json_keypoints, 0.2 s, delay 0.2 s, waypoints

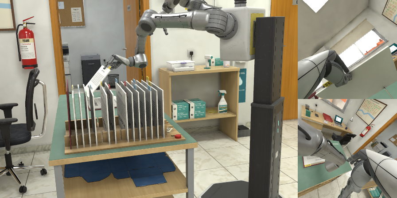R 557 76 1283, 0 0 -100, 100 0 0, 104, tips 9 -10 133, 25 112 135, 7 113 135, -11 113 131. L 808 297 1076, 49 64 -59, -35 -47 -81, 0, tips 18 -44 133, 18 -58 135, 7 -49 67, -12 -46 60. Base. Camera -584 1764 1333, 57 -79 -23, -81 -58 -3
{"right": {"points": [557.8, 76.6, 1403.4, 495.6, 76.3, 1283.5, 619.3, 76.3, 1283.2], "thumb": [8.8, -9.9, 133.1], "index": [24.9, 112.2, 134.9], "middle": [6.5, 112.7, 135.3], "ring": [-11.4, 113.1, 131.4]}, "left": {"points": [748.8, 219.3, 1146.9, 804.2, 291.8, 1068.3, 811.2, 301.2, 1084.5], "thumb": [17.5, -43.7, 133.0], "index": [17.9, -57.8, 135.4], "middle": [7.0, -48.6, 67.5], "ring": [-11.6, -46.2, 60.0]}, "base": [0.0, 0.0, 0.000]}

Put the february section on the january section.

{"right": {"points": [557.1, 76.0, 1403.4, 495.1, 75.9, 1283.5, 618.8, 75.9, 1283.4]}, "left": {"points": [717.4, 182.1, 1095.3, 778.0, 261.2, 1027.7, 783.9, 269.0, 1045.1], "thumb": [20.5, -74.5, 117.2], "index": [24.9, -23.6, 115.3], "middle": [7.0, -48.5, 68.2], "ring": [-11.6, -46.3, 59.9]}}
